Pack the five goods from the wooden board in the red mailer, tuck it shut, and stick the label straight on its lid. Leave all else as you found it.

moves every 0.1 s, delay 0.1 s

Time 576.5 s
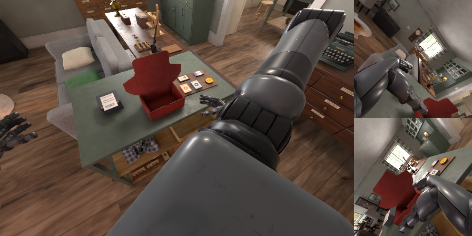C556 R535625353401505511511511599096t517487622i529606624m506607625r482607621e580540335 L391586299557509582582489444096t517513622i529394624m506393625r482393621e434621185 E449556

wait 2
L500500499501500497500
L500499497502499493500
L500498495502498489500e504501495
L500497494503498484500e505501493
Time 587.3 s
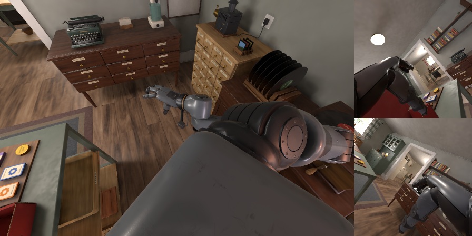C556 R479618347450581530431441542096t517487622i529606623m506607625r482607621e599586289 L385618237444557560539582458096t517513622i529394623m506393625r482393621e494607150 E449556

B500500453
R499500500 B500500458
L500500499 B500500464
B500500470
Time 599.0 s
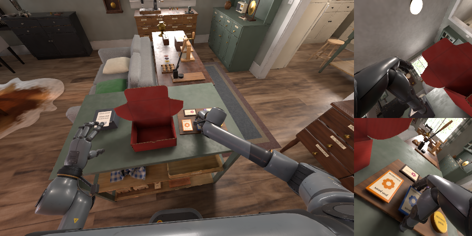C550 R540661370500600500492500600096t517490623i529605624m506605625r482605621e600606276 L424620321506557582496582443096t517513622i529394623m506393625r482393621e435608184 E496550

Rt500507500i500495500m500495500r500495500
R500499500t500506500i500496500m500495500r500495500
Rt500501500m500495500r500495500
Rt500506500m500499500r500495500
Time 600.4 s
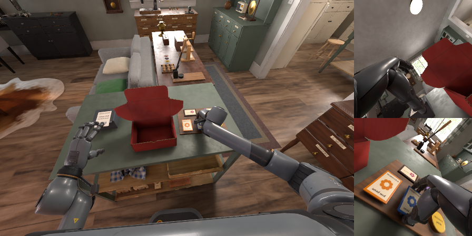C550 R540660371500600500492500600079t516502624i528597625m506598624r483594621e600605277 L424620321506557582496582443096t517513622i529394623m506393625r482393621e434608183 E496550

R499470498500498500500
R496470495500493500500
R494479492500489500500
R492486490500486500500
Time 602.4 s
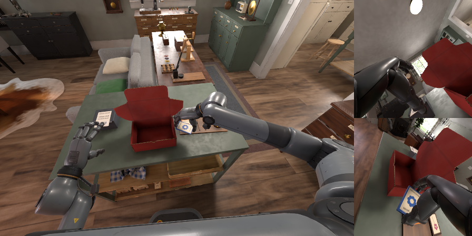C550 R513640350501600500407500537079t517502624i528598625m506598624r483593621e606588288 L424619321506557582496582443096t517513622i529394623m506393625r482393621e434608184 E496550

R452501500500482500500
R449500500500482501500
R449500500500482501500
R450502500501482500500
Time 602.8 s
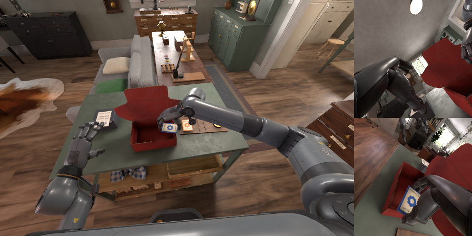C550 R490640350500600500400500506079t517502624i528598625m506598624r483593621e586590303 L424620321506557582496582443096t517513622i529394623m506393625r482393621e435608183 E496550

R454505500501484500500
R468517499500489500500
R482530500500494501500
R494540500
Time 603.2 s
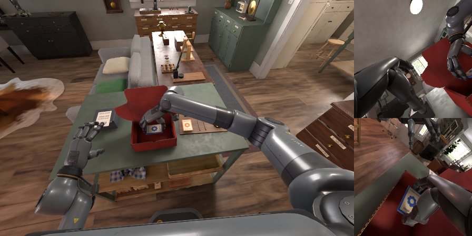C550 R474644350501600500401501486079t517502624i528598625m506598624r483593621e572590308 L424620321506557582496582443096t517513622i529394623m506393625r482393621e435608183 E496550

R499543500
R500534500
R500522500
R500510500501500500500
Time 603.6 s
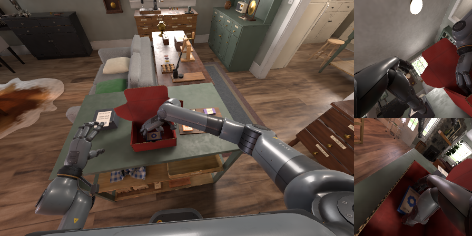C550 R472660350500600499401500484079t517502624i528598625m506598624r483593621e566596305 L424620321506557582496582443096t517513622i529394623m506393625r482393621e434608183 E496550

Re500498502
R500500500
Rt502518500i500490502r499499501
Rt502513500i500493501m500495500r499499500
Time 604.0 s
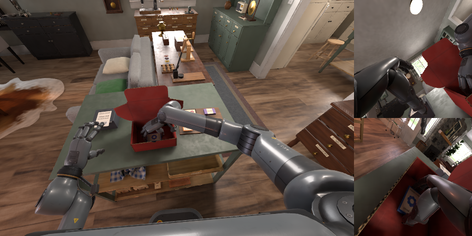C550 R472663350500600500401500484079t517502624i528598625m506598624r483593621e565596305 L424620321506557582496582443096t517513622i529394623m506393625r482393621e434608184 E496550

R500499500t501504500i500497500m500498500
Rt500499500i500501500m500501500r500501500
R501498500t499499500r500502500
Rt499499500i500502500m500502500r500503500
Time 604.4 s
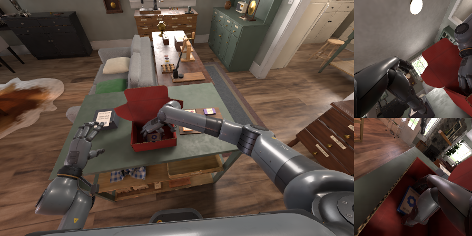C550 R472663350500600500401500484082t517501623i528598624m506599624r483593621e565596305 L424620321506557582496582443096t517513622i529394623m506393625r482393621e435608184 E496550

R500499500t500499500i500502500m500502500r500503500
R500498500t500494500i500504500m500506500r499507500
R500491500t500492500m500505500r499507500
R500485500t500494500i500500501m500502500
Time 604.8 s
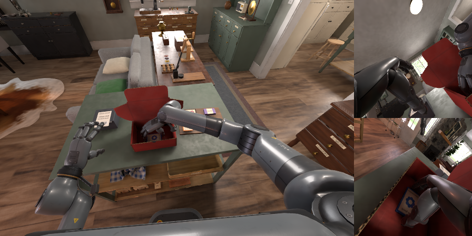C550 R472662350500600500401500484091t517496623i529603624m506604625r483599621e566595306 L424620321506557582496582443096t517513622i529394623m506393625r482393621e435608183 E496550

R500488500i500497501m500498500
Rm500496500
Rm500497500
hold
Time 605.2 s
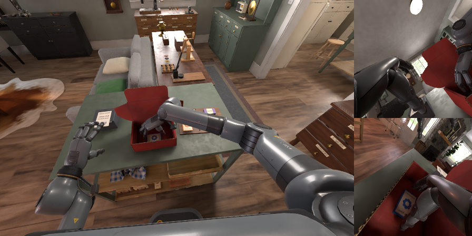C550 R472658350500600500401500484094t516492623i529601625m506603624r482602621e567594306 L424620321506557582496582443096t517513622i529394623m506393625r482393621e434608184 E496550

R500498500t500503500i500499499m500497500r500497500
R500486500t500508500i499494499m500492500r501491500
R501472500t500512500i499491499m500488500r501487500
R503462500500501500500t500511500m500489500r501489500
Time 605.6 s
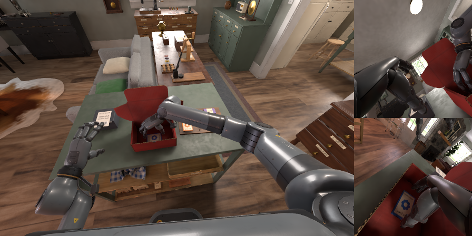C550 R472654350500600500401500484082t517497624i528595626m506596624r483596621e568594306 L424620321506557582496582443096t517513622i529394623m506393625r482393621e435608183 E496550

R508460499500503500500t500505500m500495500r500495500
R519471499500507500500t500503500i500496500m500497500r500497500
R529483499499512500500t500505500r500499500
R537493499499516500500t500501500
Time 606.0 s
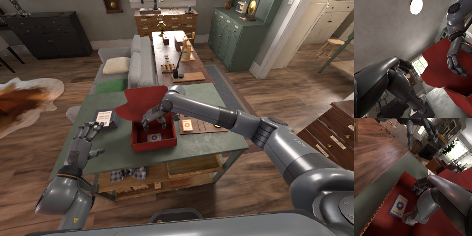C550 R478640350500600501400500492067t517505624i527589625m506588624r484588621e575589307 L424620321506557582496582443096t517513622i529394623m506393625r482393621e435608184 E496550

R541497499499518500500t500504500i500497500m500498500e541498482
R543500498499518500500t500499500i500499500m500499500
R542500498500517500500
R541500500500518500500
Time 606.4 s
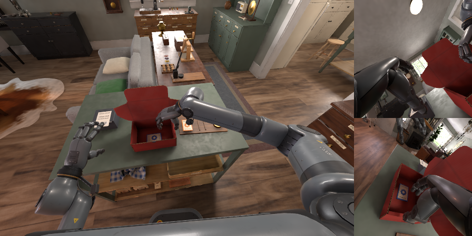C550 R495639349500600500402500519062t517508624i527586625m506587624r484587621e592589300 L424620321506557582496582443096t517513622i529394623m506393625r482393621e434608183 E496550

R540500503499518500500
R539501507499518500500
R537502511499518499500
R534503515500518499500
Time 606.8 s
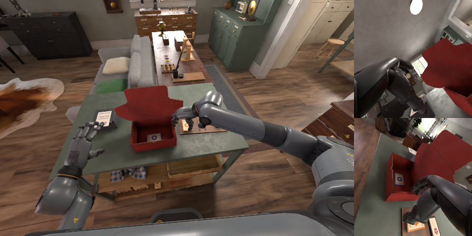C550 R513639351500600500411500545063t517507624i527587625m506587624r484587621e605588289 L424620321506557582496582443096t517513622i529394623m506393625r482393621e434608184 E496550

R532504519500518500500
R530505524500518500500
R529505528500518500500
R527505530500518500500
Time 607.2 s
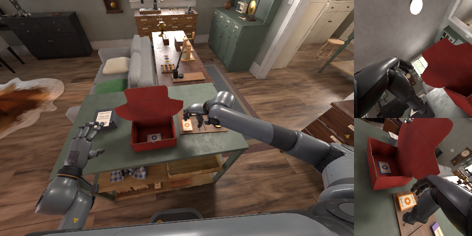C550 R526640360500600500427500568063t517507624i527587625m506587624r484587621e610588283 L424620321506557582496582443096t517513622i529394623m506393625r482393621e434608184 E496550

R527506531499518500500
R527506532499518500500
R526506533500518499500
R526506532501518499500
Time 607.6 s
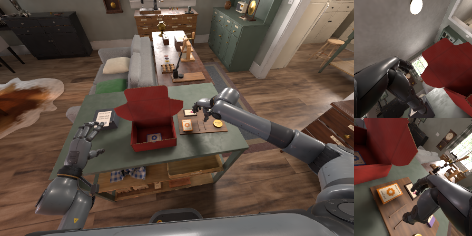C550 R540643376500600499451501587063t517507624i527587625m506587624r484587621e608590284 L424620321506557582496582443096t517513622i529394623m506393625r482393621e434608184 E496550

R526506532501518500500
R527505532500518500500e490503509
R527506532500518500500e489501511
R524509529500517500500
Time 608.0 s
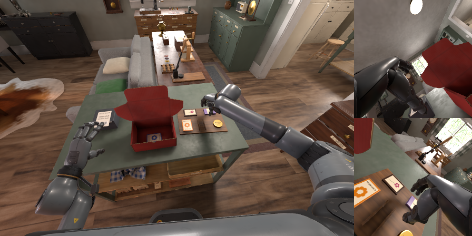C550 R550645388500600499473501596063t517507624i527587625m506587624r484587621e605592287 L424620321506557582496582443096t517513622i529394623m506393625r482393621e435608184 E496550

R521513525501515499500
R513521517501510499500
R505527508500504500500
R501519502500501500500
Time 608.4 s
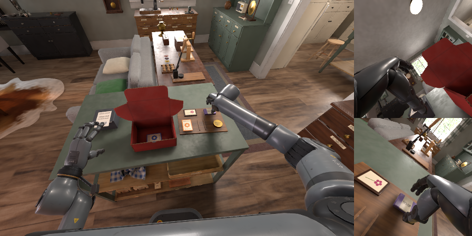C550 R558652397500600499491501600063t517507624i527587625m506587624r484587621e599594291 L424620321506557582496582443096t517513622i529394623m506393625r482393621e435608183 E496550

R501507500
hold
hold
R499504500
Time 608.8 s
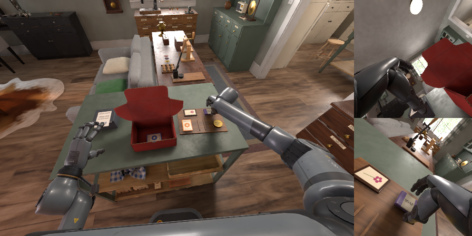C550 R558656397500600499492501600063t517507624i527587625m506587624r484587621e597596291 L424620321506557582496582443096t517513622i529394623m506393625r482393621e435608184 E496550

R500510500
R501512500
R501511501
hold
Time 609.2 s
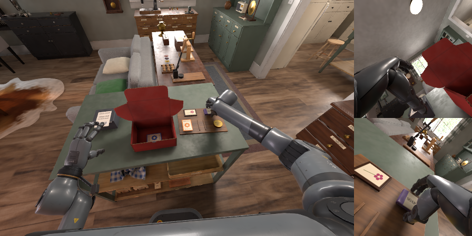C550 R558660397500600499492501600063t517507624i527587625m506587624r484587621e596597291 L424620321506557582496582443096t517513622i529394623m506393625r482393621e435608183 E496550

R500502500
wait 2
R500500500t500502500i500497500m500497500r500497500
R500501500t500505500i500495500m500495500r500495500
Rm500495500r500495500
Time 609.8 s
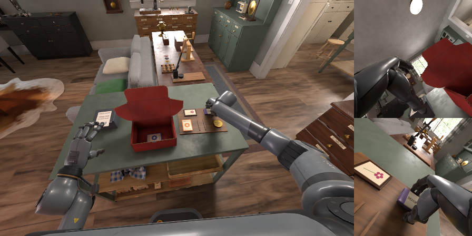C550 R558661397500600500492500600061t517508624i527585625m506585624r484586621e595597291 L424620321506557582496582443096t517513622i529394623m506393625r482393621e435608184 E496550

Rt500504500i500495500m500495500r500495500
Rt500504500i500495500m500495500r500495500
Rt500504500i500495500m500495500r500495500
Rt500504500i500495500m500495500r500495500
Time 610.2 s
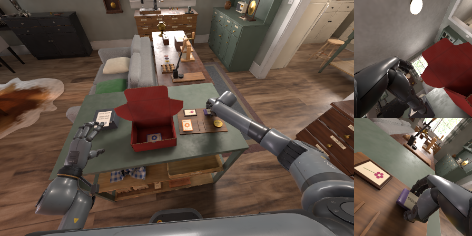C550 R558661397500600499492501600050t517512624i526579625m506579625r484579621e595597291 L424620321506557582496582443096t517513622i529394623m506393625r482393621e435608184 E496550

Rt500504500i500495500m500495500r500495500
Rt500499500i500495500m500498500r500495500
Rt500505500i500498500r500495500
Rt501512498i500496499m500499499r500499500
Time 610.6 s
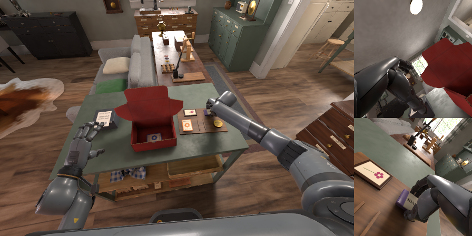C550 R558661397500600500492501600046t517513624i526575625m506575625r485574621e595597291 L424620321506557582496582443096t517513622i529394623m506393625r482393621e435608184 E496550

Rt501519498i500494499m500497499r500499500
Rr500498500
Rt501517498i499490499m500494499
Ri499490498r500497499
hold
R500498500
R500484499
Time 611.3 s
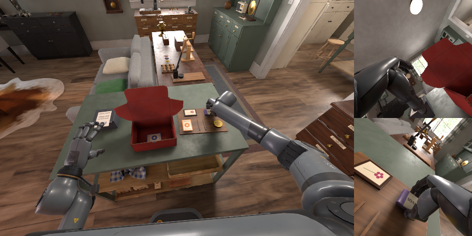C550 R558661397500600500492500600043t517515624i526575625m506575625r485574621e595597291 L424620321506557582496582443096t517513622i529394623m506393625r482393621e435608184 E496550

R497469497
R489468488
R479475477
R471483469500499500500e511501489
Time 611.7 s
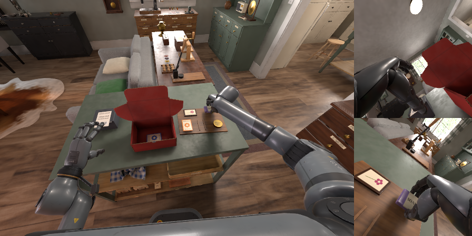C550 R556651395500600500492500600043t517515624i526575625m506575625r485574621e598595290 L424620321506557582496582443096t517513622i529394623m506393625r482393621e434608183 E496550

R466488464e508503489
R463490461499499500500
R462490461499498500500
R462491460
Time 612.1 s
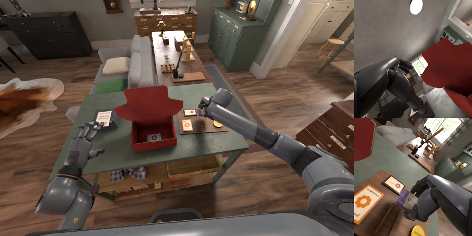C550 R542645380500600500491500600043t517515624i526575625m506575625r485574621e602597285 L424620321506557582496582443096t517513622i529394623m506393625r482393621e434608183 E496550

R462490460
R462490463499499500500
R461492466499498500500
R457494471e482509508
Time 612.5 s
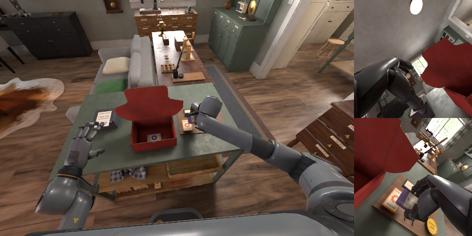C550 R526641364500600500489500599043t517515624i526575625m506575625r485574621e600601283 L424620321506557582496582443096t517513622i529394623m506393625r482393621e434608184 E496550

R454495476
R452497483500499500500
R449499487499498500500
R447500491
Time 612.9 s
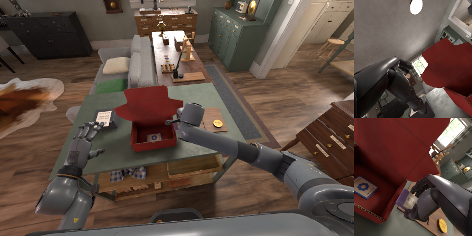C550 R504639353500600500487500599043t517515624i526575625m506575625r485574621e585607289 L424620321506557582496582443096t517513622i529394623m506393625r482393621e435608184 E496550

R446501494500498501500
R446502495500498501500t500517497r500498500e458500516
R450504495e460498514
R464515496
